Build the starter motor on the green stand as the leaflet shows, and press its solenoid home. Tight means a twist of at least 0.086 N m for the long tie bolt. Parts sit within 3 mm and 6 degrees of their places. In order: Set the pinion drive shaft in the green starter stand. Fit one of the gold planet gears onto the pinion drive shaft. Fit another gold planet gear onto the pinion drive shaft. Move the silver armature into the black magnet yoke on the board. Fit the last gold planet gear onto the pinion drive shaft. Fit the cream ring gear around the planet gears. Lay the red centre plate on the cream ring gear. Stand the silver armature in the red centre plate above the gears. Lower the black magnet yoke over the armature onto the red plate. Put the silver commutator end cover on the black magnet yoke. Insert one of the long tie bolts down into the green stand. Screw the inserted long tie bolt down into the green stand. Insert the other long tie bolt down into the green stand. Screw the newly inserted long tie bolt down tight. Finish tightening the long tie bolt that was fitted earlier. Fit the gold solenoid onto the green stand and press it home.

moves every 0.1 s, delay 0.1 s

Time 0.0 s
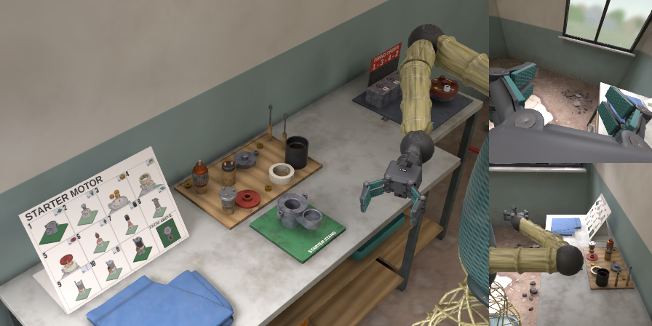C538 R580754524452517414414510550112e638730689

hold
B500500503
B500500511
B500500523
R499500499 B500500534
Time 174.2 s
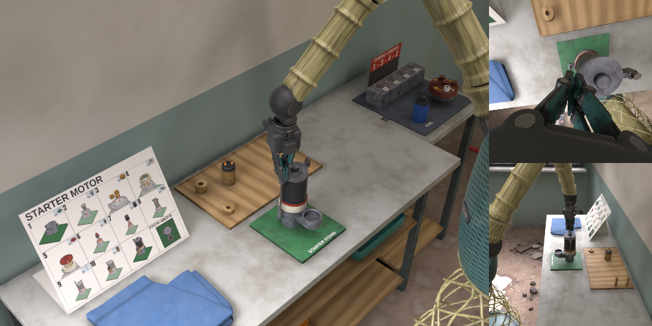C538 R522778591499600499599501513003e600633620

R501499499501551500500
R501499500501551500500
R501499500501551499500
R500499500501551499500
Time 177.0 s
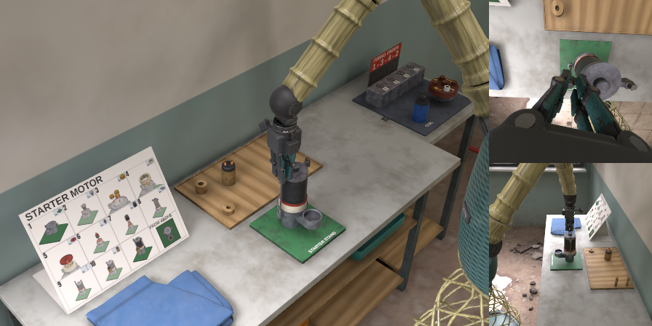C538 R522778590499600500575501566014e599638634

R500501500500449500500
R501501500500453499500
R500500499500471499500
R500500499500490500500
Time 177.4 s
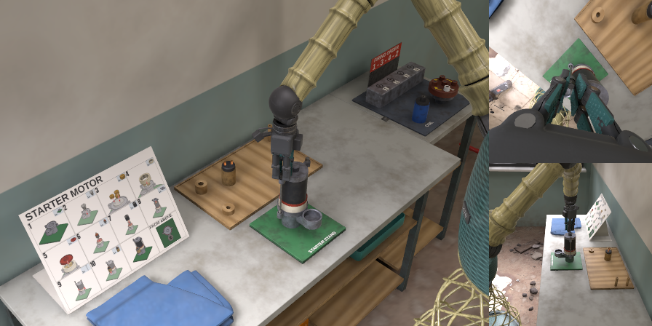C538 R522778591500600500521500598014e598647648

hold
R501499499500500500486
hold
hold
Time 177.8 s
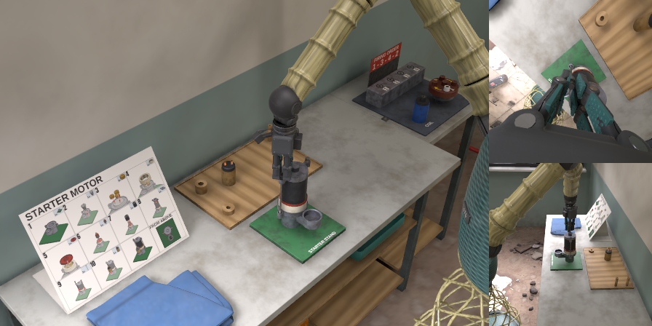C538 R522778591500600500519500598004e598647648

hold
R502499498500504500500
R502499498500523500500
R502499498499544500500
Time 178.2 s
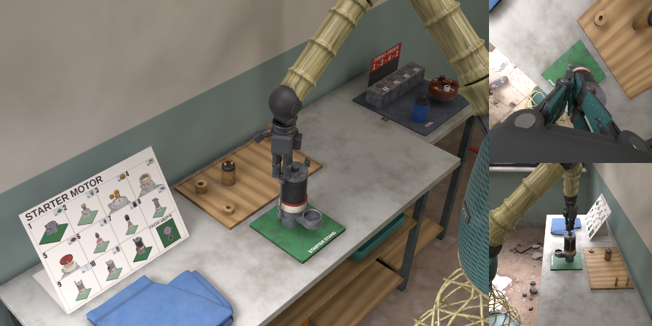C538 R522778591499600500533501594003e599645645

R501499498500553500500
R501499498500555500500
R501499498500555500500
R501499498500554499500
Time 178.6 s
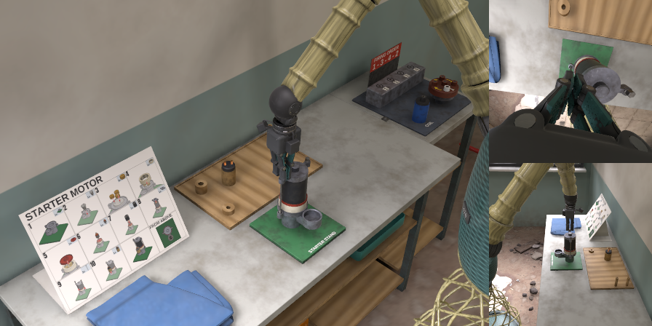C538 R522778591499600499591501541003e600636628

R501499499500555499500
R501499499500555500500
R501498499501555500500
R501498499501554500500
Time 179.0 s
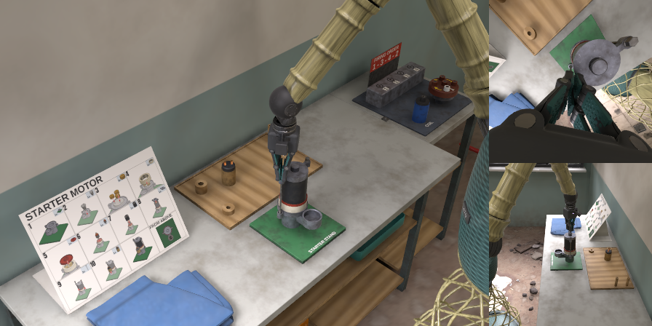C538 R522778591499600500592501461003e600630608

R501498499500554500500
R501498499500555500500e500497448
R501498499500555500500
R501498499500555500500
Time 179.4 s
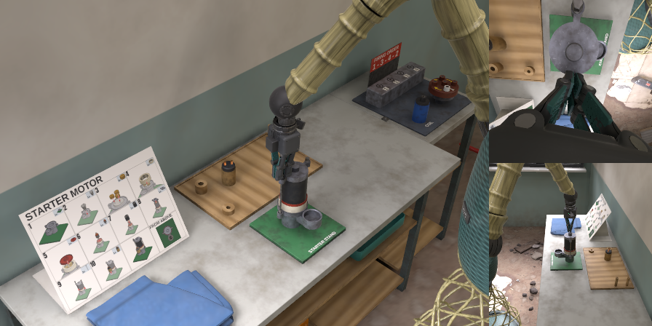C538 R522779591499600500535500406003e600629587

R501498499500554499500
R501498499500551499500
R501498499501532500500
R501497499501511500500
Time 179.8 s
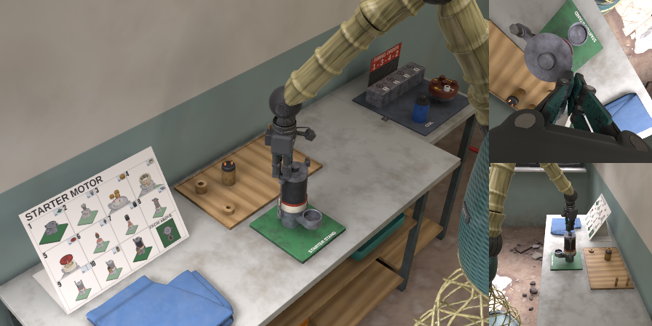C538 R522779591499600500469500405003e600631571

hold
hold
R501499500
hold
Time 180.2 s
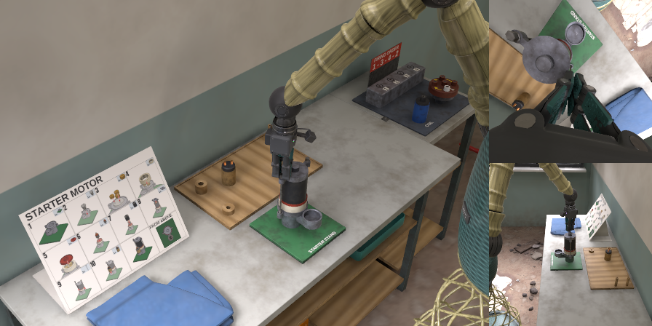C538 R522779591499600500467500406003e600631570

hold
hold
R500500500
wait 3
R500499500500500500510
R500498499500500500508
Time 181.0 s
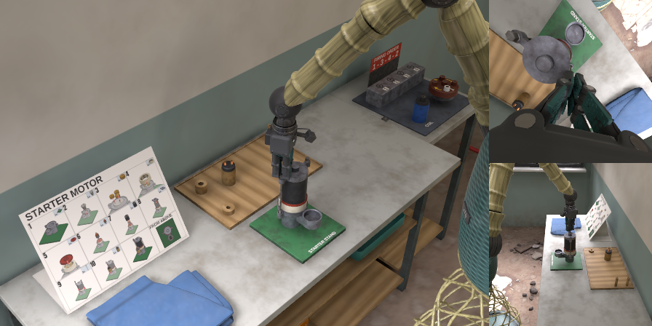C538 R522779591499600500467500406003e600631570

hold
R500499499
R500499499500496500500
R500500500500477500500
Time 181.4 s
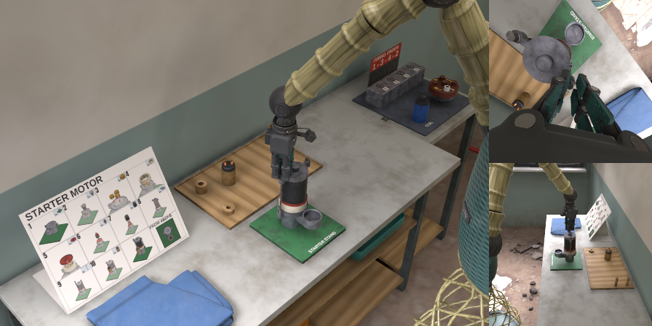C538 R522778590499600500468500405014e600630570

R501500500500458500500
R500500501500450500500
R500500501500449500500
R500500499500449500500
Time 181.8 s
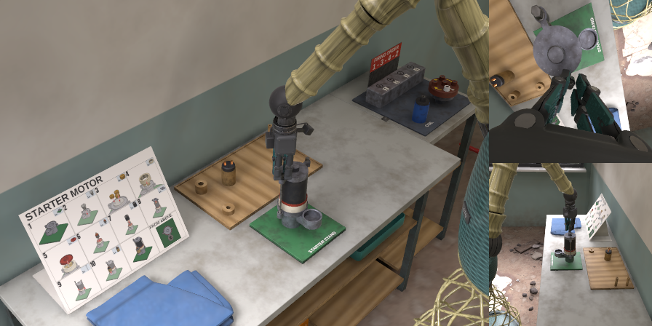C538 R522778591499600500529500404014e600629589

R500500499500449500500
R500500500501449500500
R500500500500449500500e500505540
R501500499500449500500
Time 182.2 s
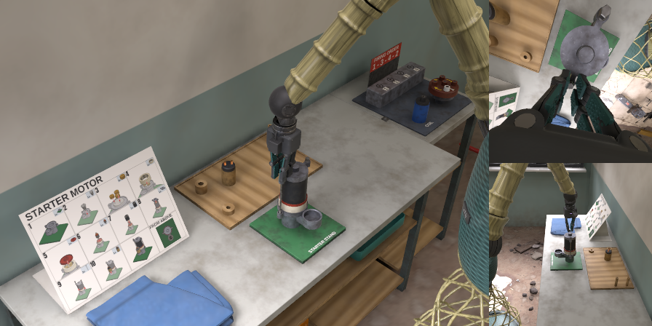C538 R522778590499600500589501454014e600630607

R501500499500449500500
R500500500500449500500
R499500500500449500500
R500500499500449499500
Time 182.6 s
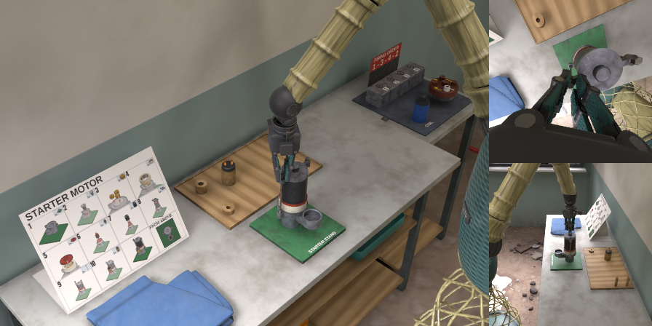C538 R522778590499600500595501530014e600635627

R501500499500449499500
R501500500500449500500
R501501500500454500500
R500500499500473500500
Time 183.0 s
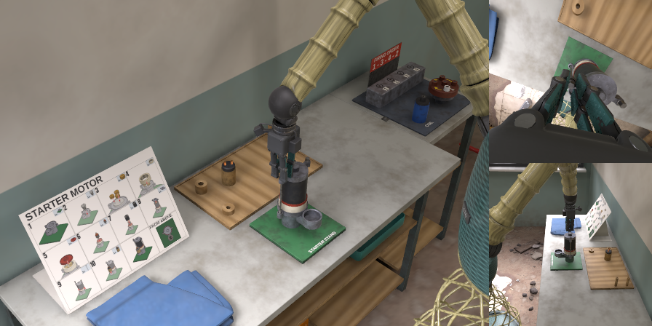C538 R522778591500600500547500588014e598644645

R500500499500491500500
hold
R500499499500501500486
hold
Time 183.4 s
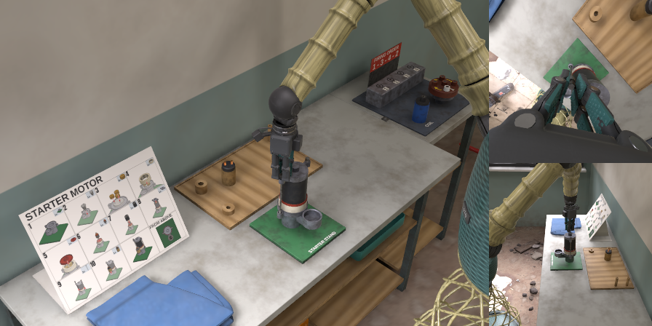C538 R522778590500600500533500594014e598645646

hold
hold
R501500498500505500500
R501500498499523500500
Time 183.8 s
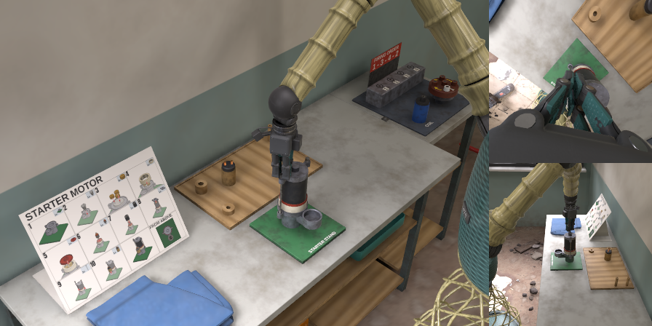C538 R522778591500600500534500594003e598645645

R501500498499542500500
R501499498500550500500
R501499498501551500500
R501499498500552500500
